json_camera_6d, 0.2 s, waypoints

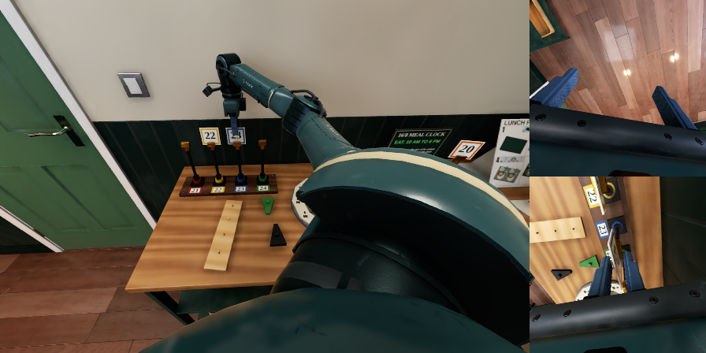R -111 -175 674, -1 77 64, -4 -64 77, 19. L -473 397 -29, -1 77 64, -50 55 -66, 110. Base. Head -53 40. Camera 570, 0 -77 -64
{"right": {"position": [-0.111, -0.175, 0.674], "rotation": [-0.999, 0.015, -0.035, -0.036, -0.641, 0.767], "gripper": 0.019}, "left": {"position": [-0.473, 0.397, -0.029], "rotation": [0.864, 0.327, -0.382, -0.503, 0.554, -0.663], "gripper": 0.110}, "base": [0.000, 0.000, 0.000], "head": [-0.924, 0.699]}

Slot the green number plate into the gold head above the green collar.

{"right": {"position": [-0.111, -0.175, 0.674], "rotation": [-0.999, 0.016, -0.035, -0.037, -0.642, 0.766], "gripper": 0.019}, "left": {"position": [-0.473, 0.397, -0.029], "rotation": [0.864, 0.327, -0.382, -0.503, 0.554, -0.663], "gripper": 0.110}, "base": [0.000, 0.000, 0.000], "head": [-0.924, 0.699]}
